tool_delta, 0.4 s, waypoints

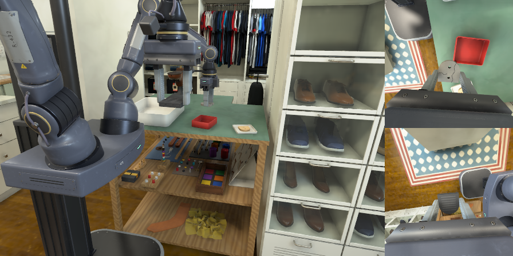R -40 121 526, 0 100 0, -96 0 29, 49. L 79 277 1125, 0 100 -1, 42 0 91, 52. Base. Camera 1243, 0 34 94, 100 -1 0

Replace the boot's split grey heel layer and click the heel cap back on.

R500500500500500500490 L535572574499500525490 B500500500
